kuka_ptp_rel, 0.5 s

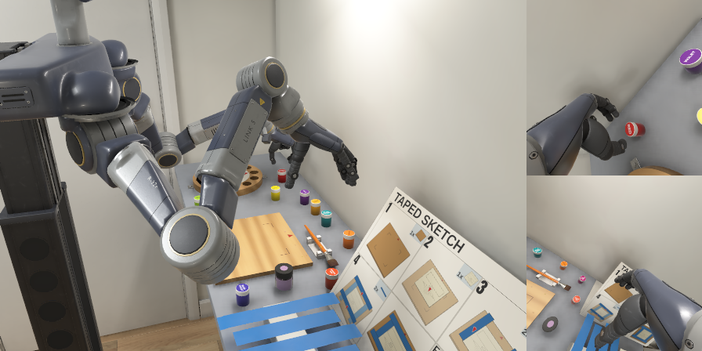R joints 58 75 -55 112 61 -101 38, 474 -256 304, 0 0 -100, 100 -1 0, 96, tips 15 -12 123, 21 106 124, 4 106 125, -13 107 122, -28 104 102. L joints 49 39 -50 85 12 -72 -2, 579 372 84, 1 32 -95, -100 1 -1, 43, tips 15 -18 124, 24 -76 125, 6 -76 125, -10 -40 66, -22 -39 60. Torso joints 613. Base. Camera 188 -998 673, 21 89 -41, 97 -24 -2

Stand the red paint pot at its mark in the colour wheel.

R: PTP_REL {A1 0.04, A2 -0.05, A3 -0.02, A4 0.03, A5 -0.02, A6 0.03, A7 -0.03}
L: PTP_REL {A1 0.41, A2 -0.55, A3 7.16, A4 -3.50, A5 9.61, A6 0.46, A7 4.32}
